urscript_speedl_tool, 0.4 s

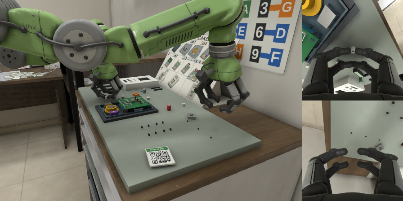R 192 220 515, 15 98 14, -67 0 74, 21, tips 18 -18 131, 18 18 131, -18 18 131, -18 -18 130. L -167 290 777, 7 98 18, -95 0 32, 6, tips 18 11 130, 18 -11 130, -18 -5 129, -18 6 130. Base. Camera 1184, 0 36 93, 100 -1 0

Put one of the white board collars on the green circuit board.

speedl(in_tool([0.000, 0.000, 0.000, 0.00, 0.00, 0.00]), a=5) # right
rq_move(213) # right
set_thumb([0.000, 0.000, 0.000]) # right
set_index([0.000, 0.000, 0.000]) # right
set_middle([0.000, 0.000, 0.000]) # right
set_ring([0.000, 0.000, 0.000]) # right
speedl(in_tool([0.028, -0.105, -0.086, 0.07, 0.00, 0.37]), a=5) # left
rq_move(255) # left
set_thumb([0.000, 0.000, 0.000]) # left
set_index([0.000, 0.000, 0.000]) # left
set_middle([0.000, 0.000, 0.000]) # left
set_ring([0.000, 0.000, 0.000]) # left
set_base([0.000, 0.000, 0.000])
